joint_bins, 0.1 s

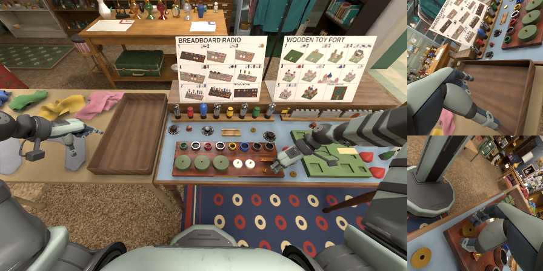R joints 129 32 -11 99 -20 -50 -126, 395 -305 814, 1 0 -100, -32 95 0, 33, tips 13 16 105, 20 62 105, 6 62 105, -9 34 55. L joints 150 11 -58 116 -62 -18 -54, 403 386 975, 0 0 -100, -86 50 0, 61, tips 12 11 103, 13 -89 104, 5 -36 62, -9 -34 55. Torso joints 670. Base. Camera 126 1 1396, 59 1 -80, 2 -100 0

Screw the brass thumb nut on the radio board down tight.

120 110 123 120 122 115 103 105 128 128 128 128 128 128 128 128 128 128 128 128 128 128 128 128 128 128 128 194 128 128 128 128 128 128 128 128 128 128 128 128 128 128 128 128
